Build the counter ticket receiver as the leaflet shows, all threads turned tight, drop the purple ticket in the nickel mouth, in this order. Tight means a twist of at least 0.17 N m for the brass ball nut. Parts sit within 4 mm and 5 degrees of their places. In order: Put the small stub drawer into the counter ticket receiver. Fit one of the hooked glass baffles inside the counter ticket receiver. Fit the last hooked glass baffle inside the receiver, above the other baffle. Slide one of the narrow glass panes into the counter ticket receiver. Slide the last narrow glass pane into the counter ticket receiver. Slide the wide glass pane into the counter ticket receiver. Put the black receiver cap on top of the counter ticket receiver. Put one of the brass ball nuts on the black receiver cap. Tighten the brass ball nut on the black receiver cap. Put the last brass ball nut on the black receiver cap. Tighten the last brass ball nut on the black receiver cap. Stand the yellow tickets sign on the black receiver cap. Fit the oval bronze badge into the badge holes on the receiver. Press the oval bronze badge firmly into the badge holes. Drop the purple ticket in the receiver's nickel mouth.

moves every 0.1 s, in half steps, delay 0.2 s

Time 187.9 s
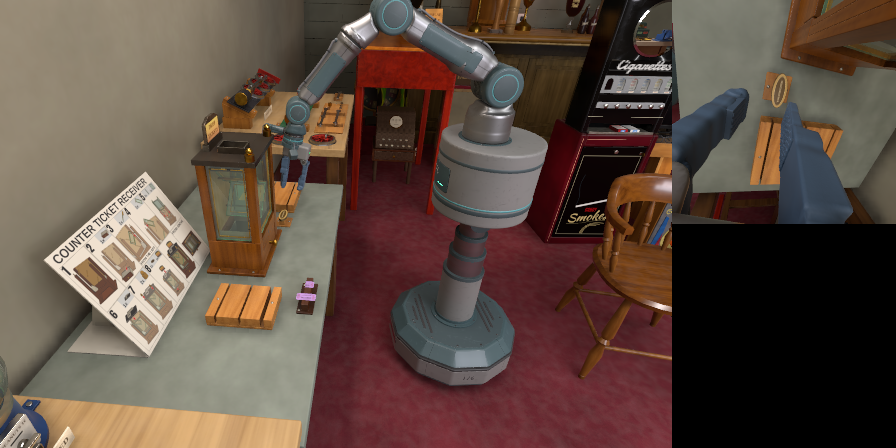C531 R464652554482598497402483513040e540522565

R488540501506496499500
R496518500
hold
hold
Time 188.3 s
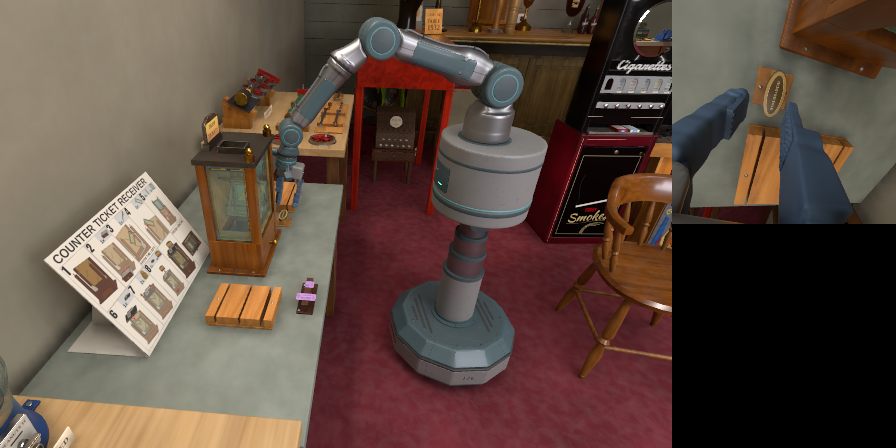C531 R460665555484599501402484509040e536533563

hold
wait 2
R500496498
hold
R502496498
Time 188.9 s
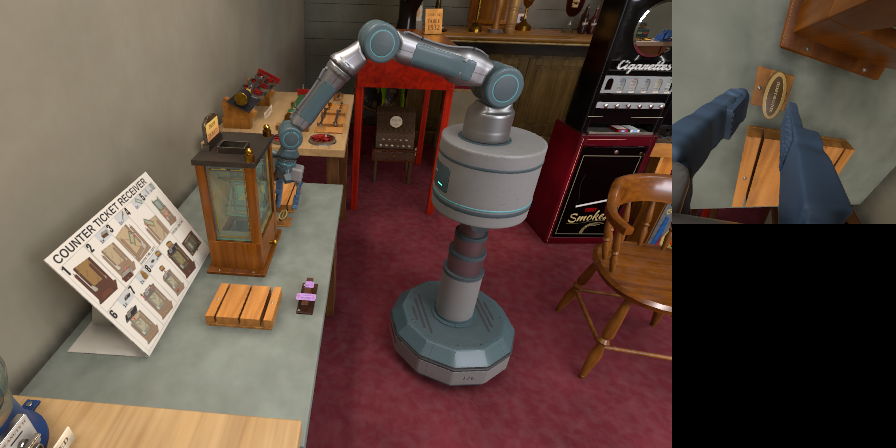C531 R459665555483599501402483509040e536533563

hold
hold
hold
R498514500
R494532501
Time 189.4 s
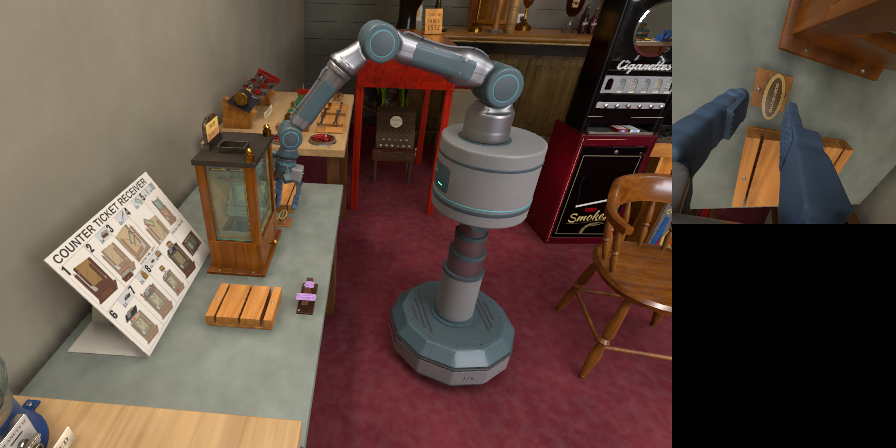C531 R459665555483599501402483509040e536533563

R494540501
R496534500500500500500
R502524500
R504514500
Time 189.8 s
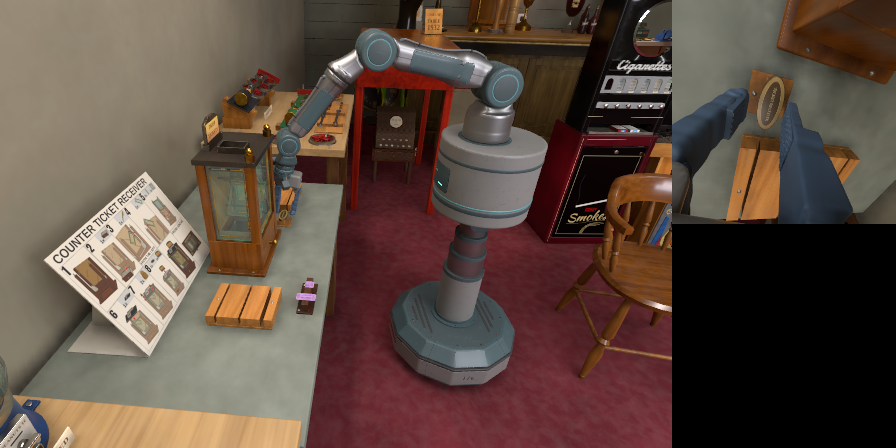C531 R458674555484599501402484509040e534540563

hold
R502500502
hold
hold
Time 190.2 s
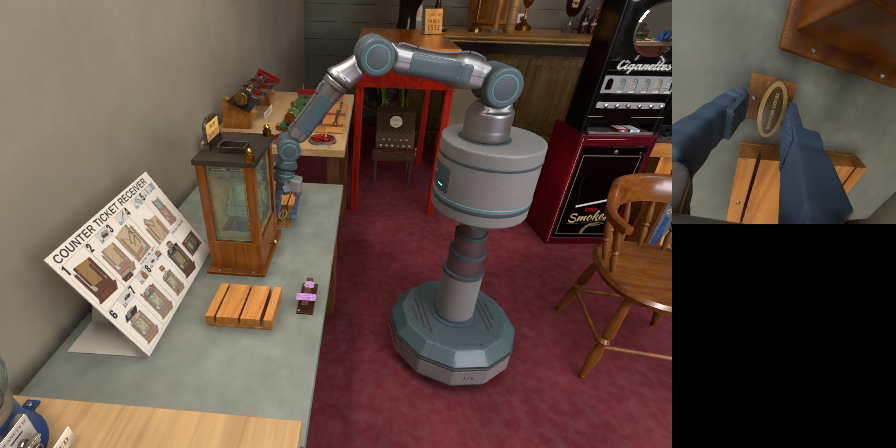C531 R458675555484599501402484509040e534542563

R502496500500500500460
hold
hold
hold
hold
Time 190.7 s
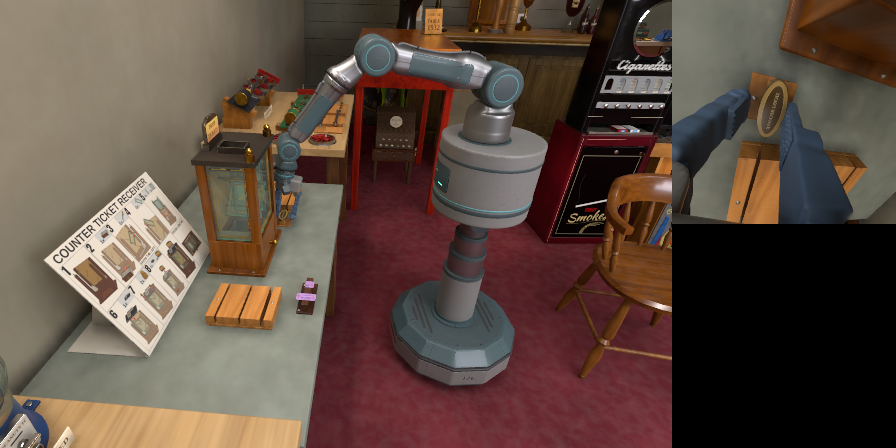C531 R458675555484599501402484509028e534542563

hold
R502494500
R502480500
R502466500500500502500
R504464500497502508500
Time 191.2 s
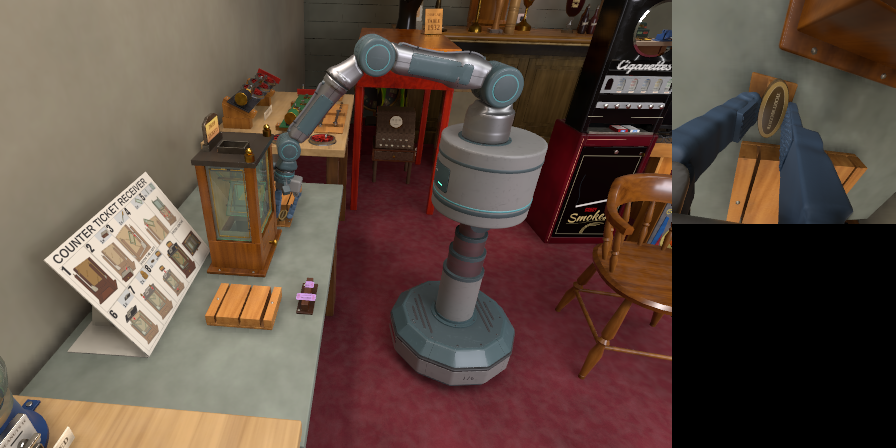C531 R458675554484599501402484509027e534541563

R508470497493502517500
R515476491490502525500
R521480484489502531500
R526482483492502537500
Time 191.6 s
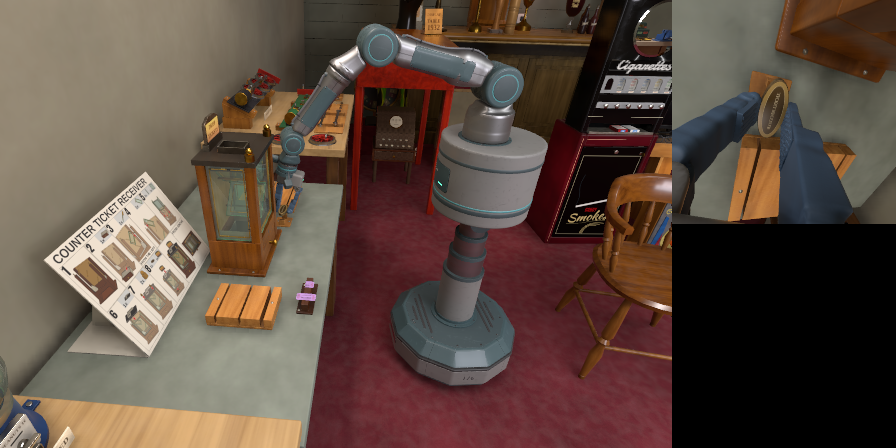C531 R459668554475597498404475510027e537531563

R530484481494500539500
R532486475498500540500
R528488472504500542500
R521488466508502546500
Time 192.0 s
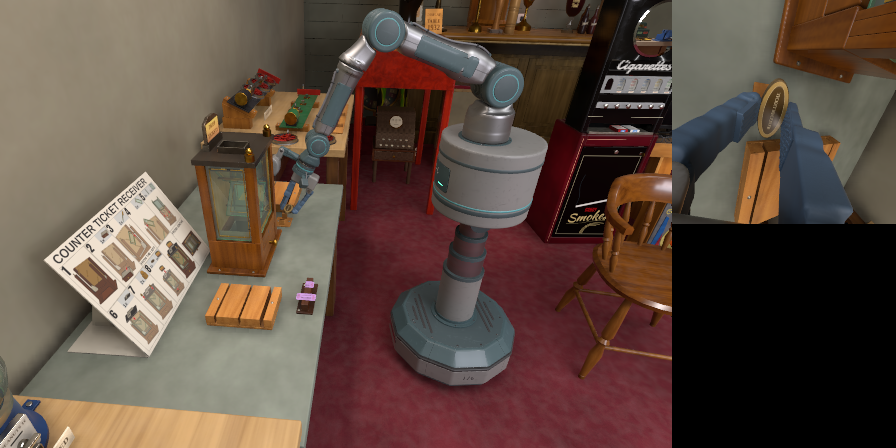C531 R465665549446584493416447514027e540524560

R517486459507502548500
R515484453509502552500
R511482449509502554500
R511480443511504558500
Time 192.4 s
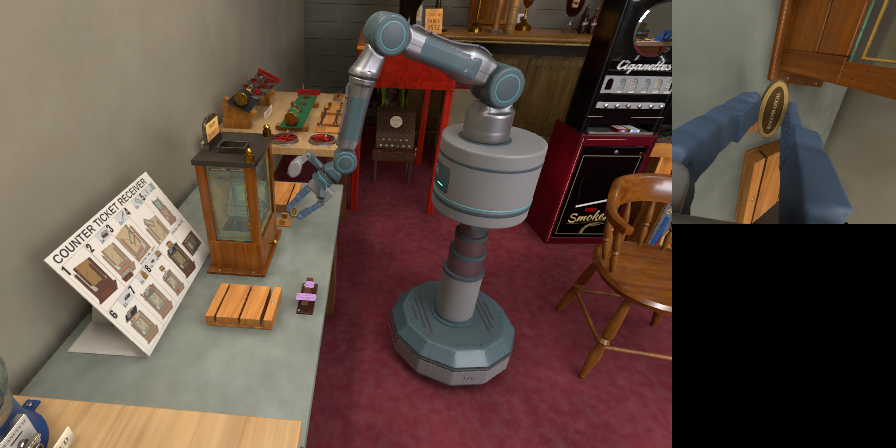C531 R469663542424564497436424511027e540530548

R513476439511504562500
R517476437511506566500
R515476439509506566500
R511478449509506558500
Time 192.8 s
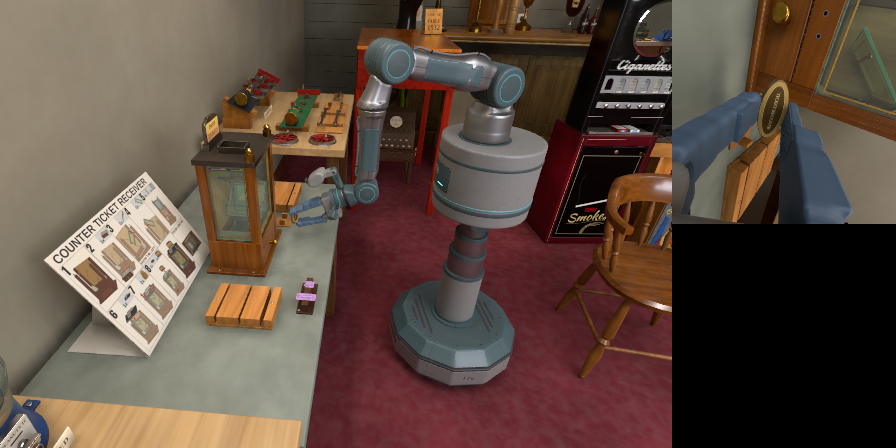C531 R472659530404527503473404505027e543550529

R504482464507506546500
R494488480504504530500
R487494491501502516500
R482496496501500508500
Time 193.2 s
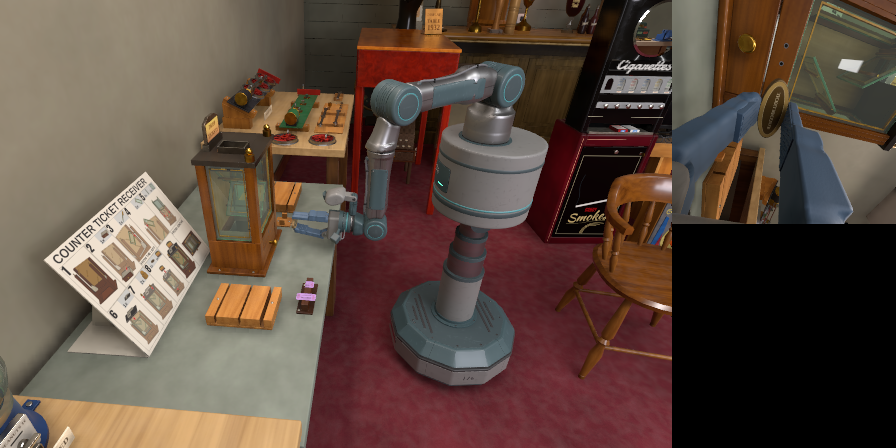C531 R473656520401489509511401499027e547570521

R480498496
R484498500
R490496501
R496496502
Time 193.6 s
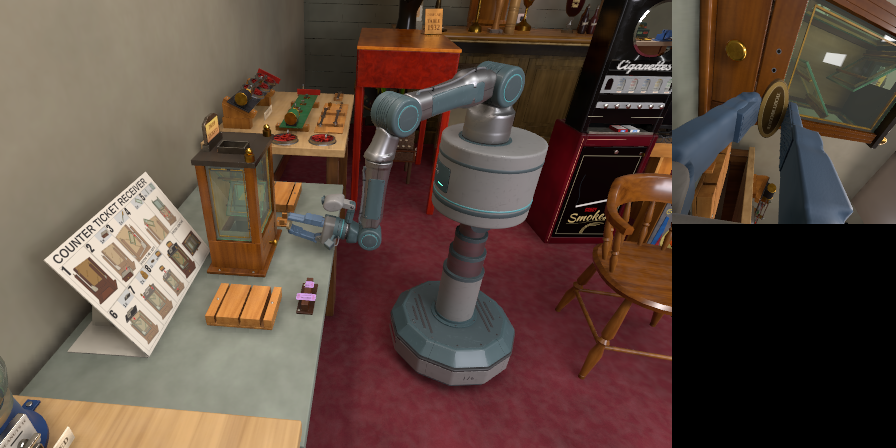C531 R469656518402483509517401498027e547573522

hold
R500496502
hold
hold
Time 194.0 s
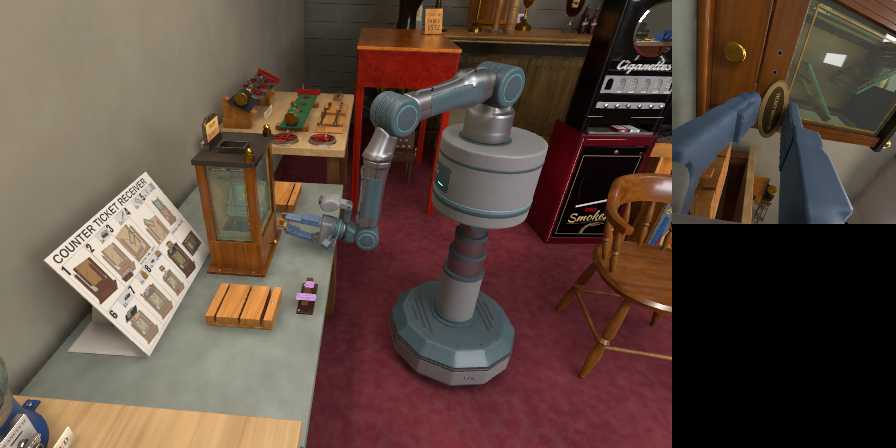C531 R468656518402484509516401498027e546573522

hold
R492498485
R483498466
R478500458498498500500
R478498460
R481498472
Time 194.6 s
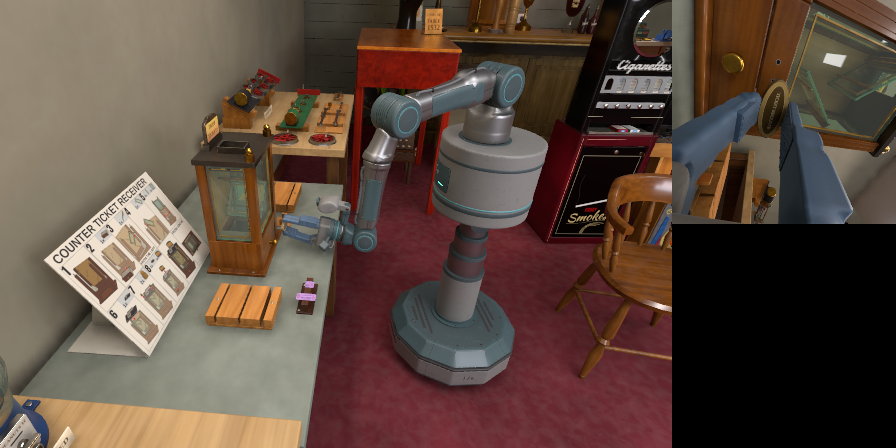C531 R464656512402483509517401499027e548575520

R482498484
R484498495
R484496501
R486496503
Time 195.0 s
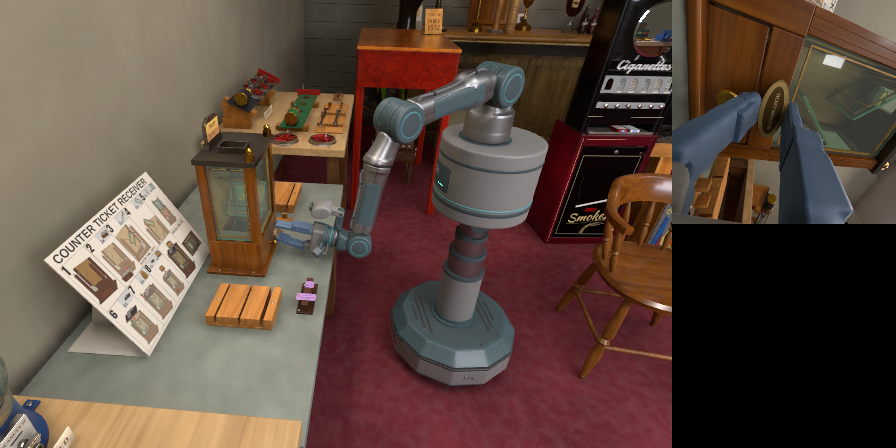C531 R460656508402483508517401499027e549577520

R488496503
R492496503
hold
hold
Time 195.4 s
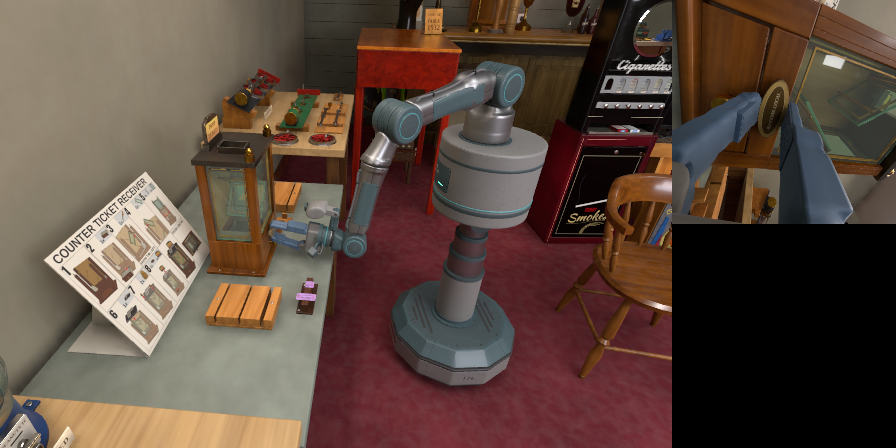C531 R457656508402483508517401499027e548577521

hold
R502498502500500500510
R502498502500500500509
hold
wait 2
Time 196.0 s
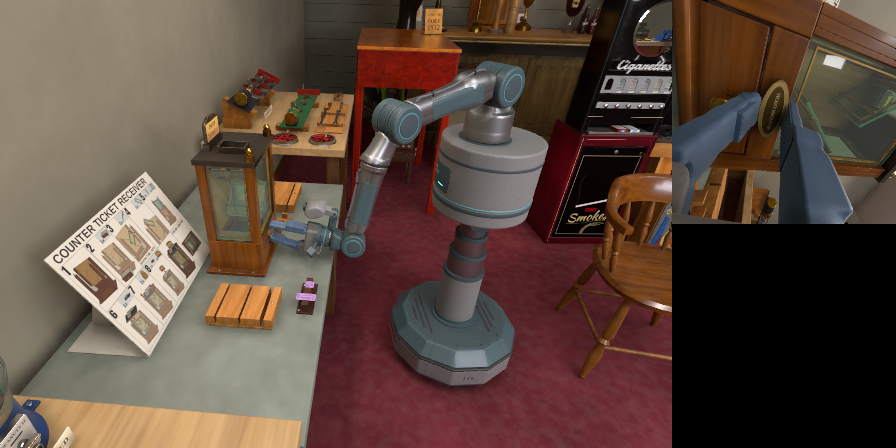C531 R457655508402483508517401499031e548577521

hold
R508504501
R520500500
R526490498
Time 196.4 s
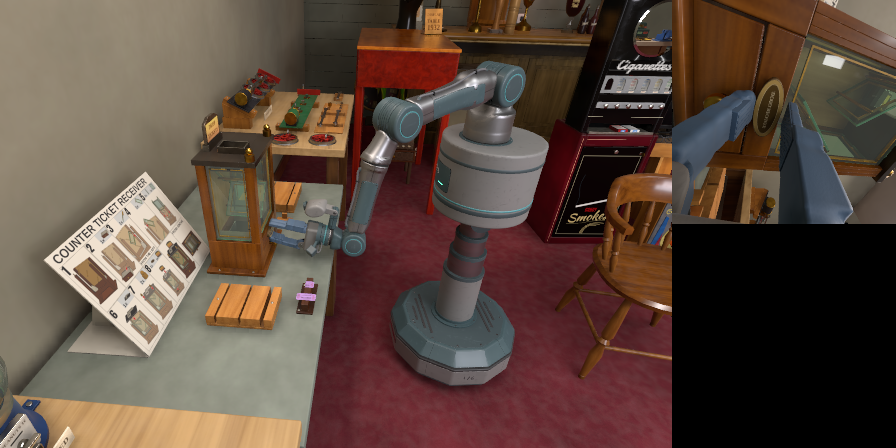C531 R457655508402483508517401499034e548576521

R522470496
R508462497
R492472501
R484488503
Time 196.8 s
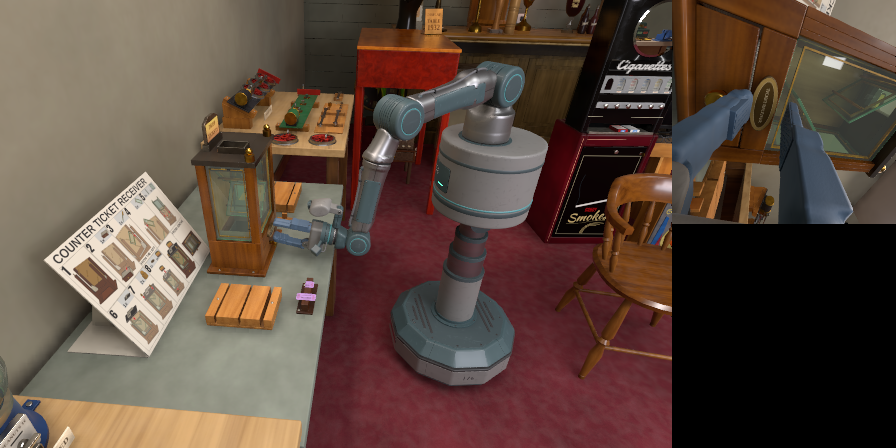C531 R461651507402484508516401499036e549571519

R480492504
R476492504
R468492505
R466492505
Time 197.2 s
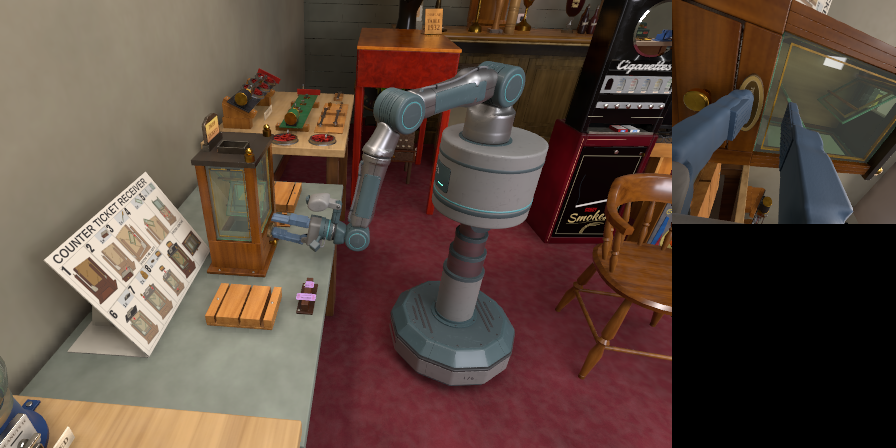C531 R459650507401485508514401499035e548570519

hold
R484488503
R512490501
R534492499
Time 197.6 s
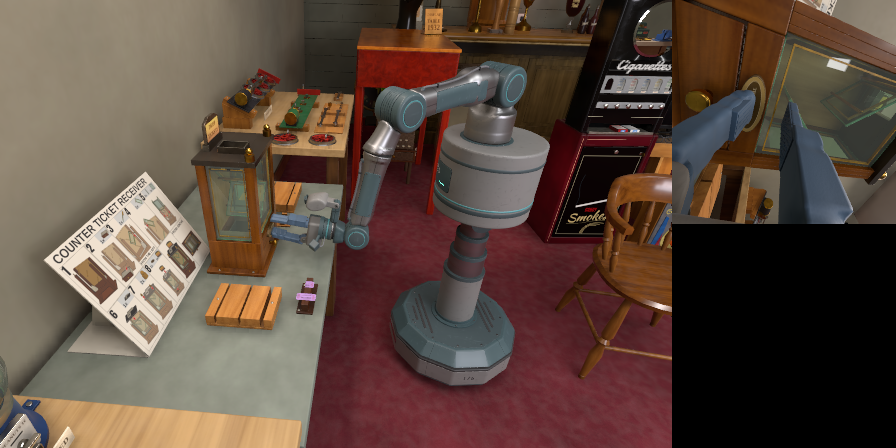C531 R459650507401487508513401499035e548569519

R548494498
R542492498
R522494500
hold
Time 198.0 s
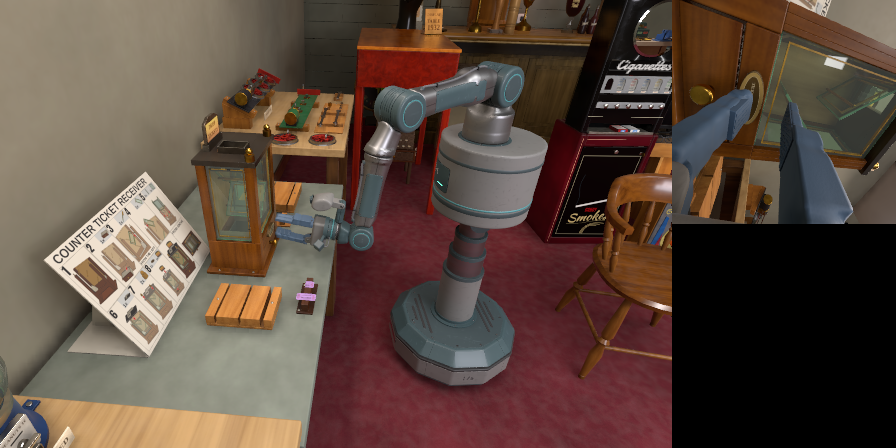C531 R466649507402484508516401499036e550568516

hold
R518502480499500494484
R536510455501500486500
R556514427502502478500
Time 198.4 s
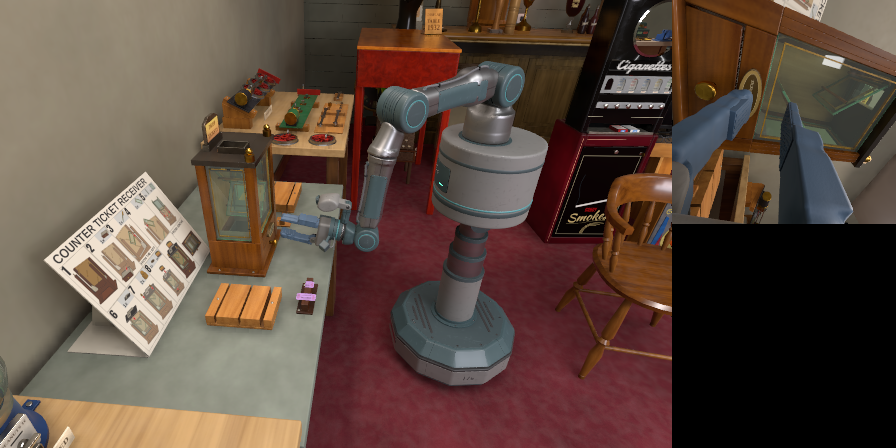C531 R468650505401486508514401499036e551567515

R567518414502502474500
R574520407501502470500
R574522407501500470500
R571524405499500470500
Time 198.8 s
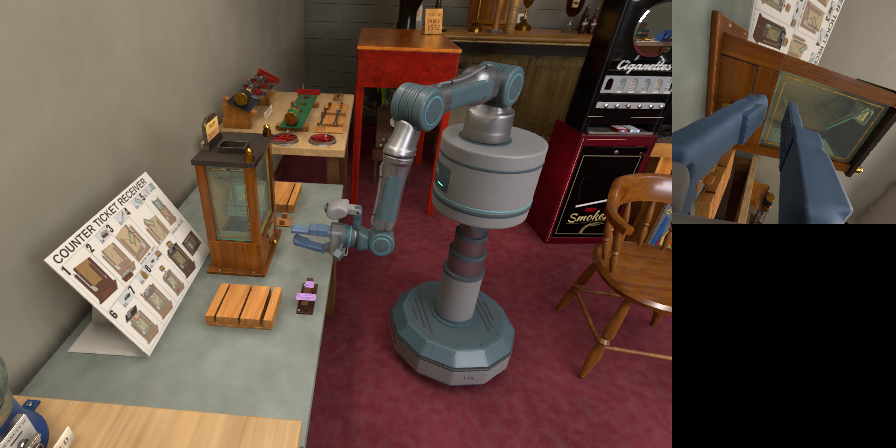C531 R481654487400504509496400497020e563561501

R568526404497500470500
R559530398495500470500
R549536399496500472500
R536538409494500476500
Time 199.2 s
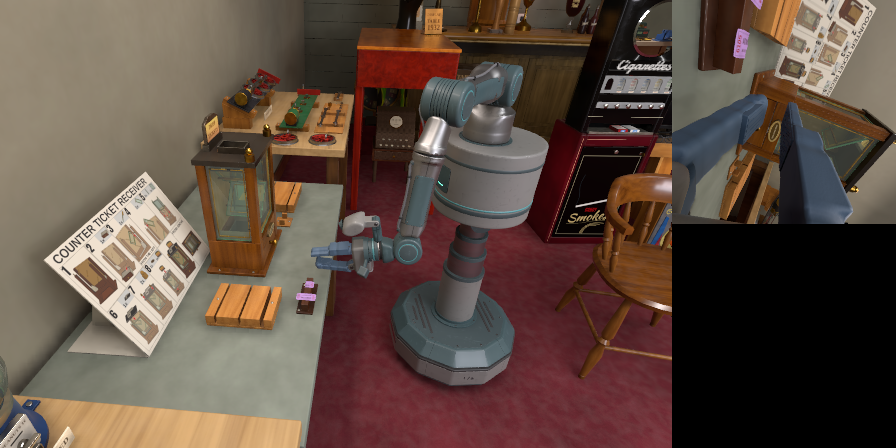C531 R494660469403522509477403498020e577556491

R524534424492498479500
R508526449493500485500
R498518470495500488500
R495510488
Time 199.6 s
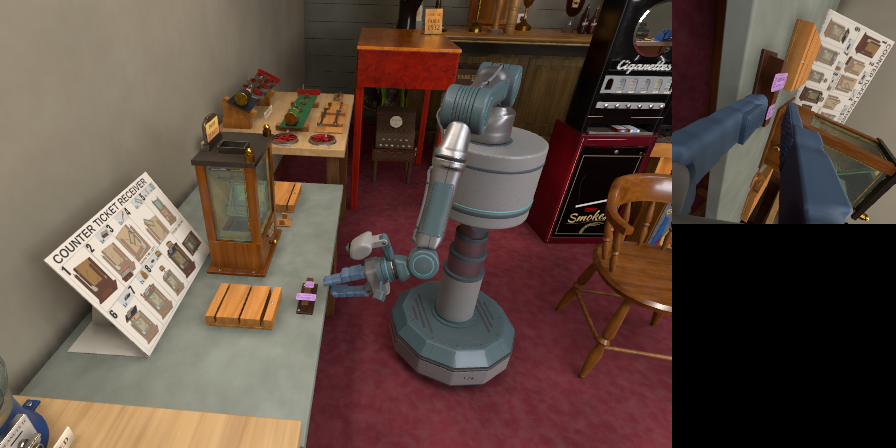C531 R501669449408540508461408503020e583561487

R498500498
hold
R502496502500500500500
hold
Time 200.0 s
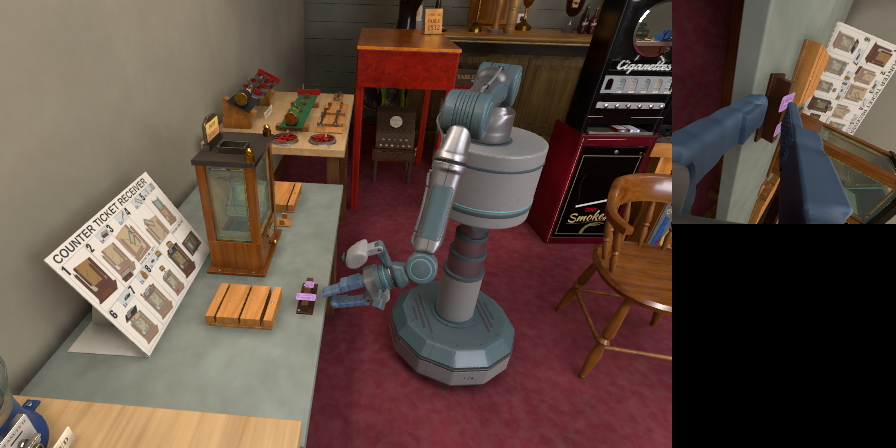C531 R500670447410542507458409503020e583562487

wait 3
R500496504
R501496506
hold
hold
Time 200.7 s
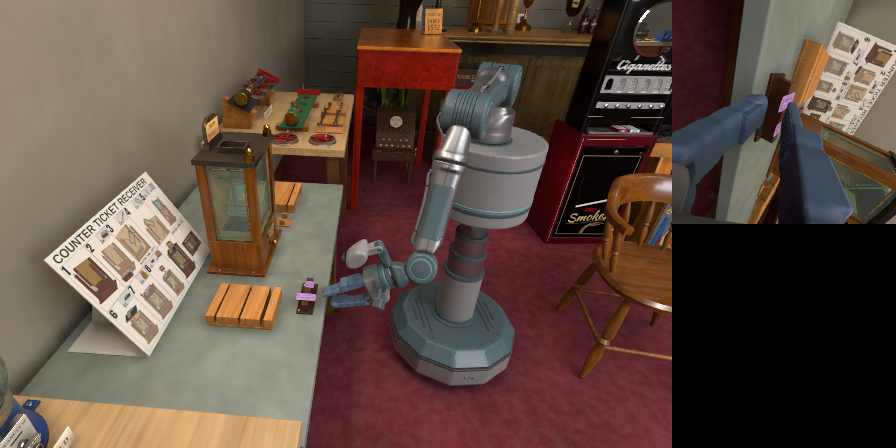C531 R500670447410542507458409503020e583562487

hold
R480504504
R460512505500500502500
R457512508
R464504505
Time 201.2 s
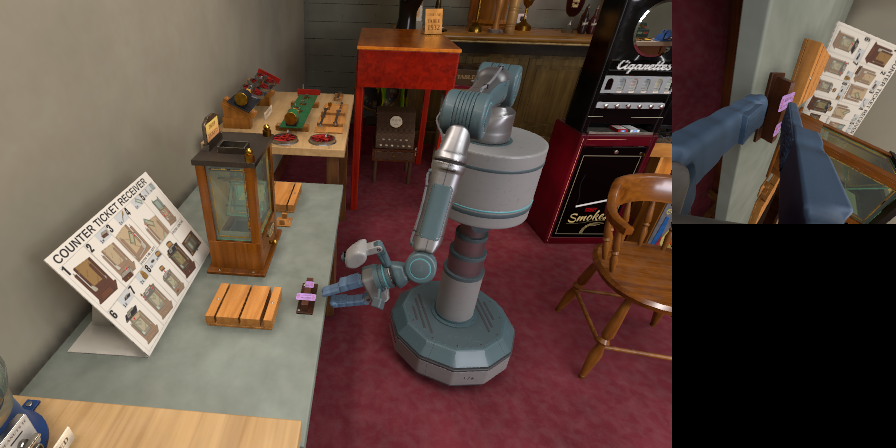C531 R497671448410542508458409503020e581565488

R468498505
R474496504
R484496503
hold
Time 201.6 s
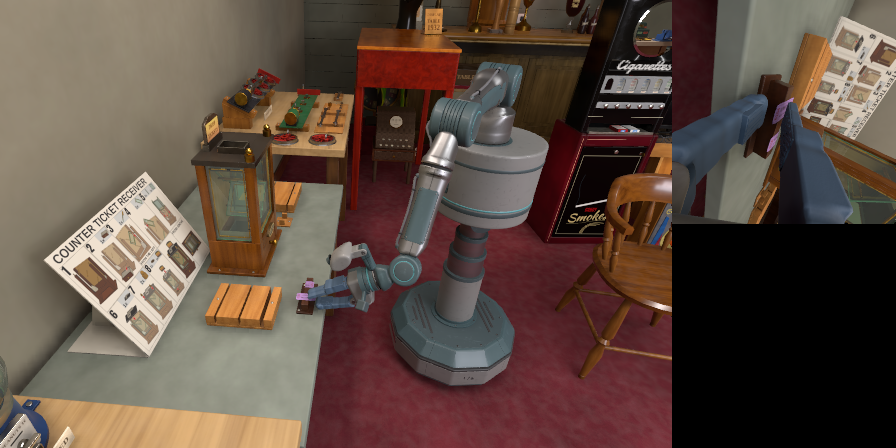C531 R488673449409542508458409503020e577569491

hold
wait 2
R502496502500500500480
hold
hold
